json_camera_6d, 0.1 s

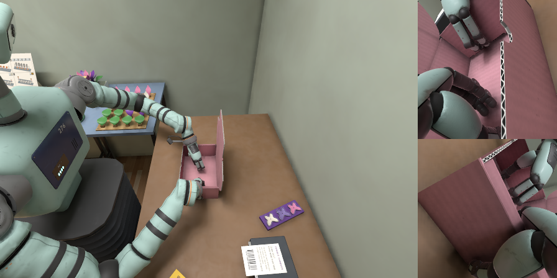R -28 222 797, 30 70 65, 3 -69 73, 16, tips 13 27 103, 17 55 105, 4 56 105. L -53 123 910, 10 72 69, -54 -54 64, 25, tips 13 -21 105, 18 -59 105, 3 -58 105. Base. Camera 725, -1 -73 -68
{"right": {"position": [-0.028, 0.222, 0.797], "rotation": [-0.952, 0.203, 0.228, 0.027, -0.688, 0.726], "gripper": 0.016, "thumb": [0.013, 0.027, 0.103], "index": [0.017, 0.055, 0.105], "middle": [0.004, 0.056, 0.105]}, "left": {"position": [-0.053, 0.123, 0.910], "rotation": [-0.836, 0.438, -0.331, -0.540, -0.543, 0.643], "gripper": 0.025, "thumb": [0.013, -0.021, 0.105], "index": [0.018, -0.059, 0.105], "middle": [0.003, -0.058, 0.105]}, "base": [0.000, 0.000, 0.000]}

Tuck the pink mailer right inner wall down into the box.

{"right": {"position": [-0.027, 0.224, 0.798], "rotation": [-0.944, 0.221, 0.245, 0.027, -0.689, 0.724], "gripper": 0.001, "thumb": [0.015, 0.034, 0.102], "index": [0.017, 0.047, 0.103], "middle": [0.004, 0.053, 0.104]}, "left": {"position": [-0.053, 0.129, 0.917], "rotation": [-0.836, 0.436, -0.334, -0.540, -0.538, 0.648], "gripper": 0.029, "thumb": [0.017, -0.017, 0.105], "index": [0.018, -0.059, 0.105], "middle": [0.003, -0.058, 0.105]}, "base": [0.000, 0.000, 0.000]}
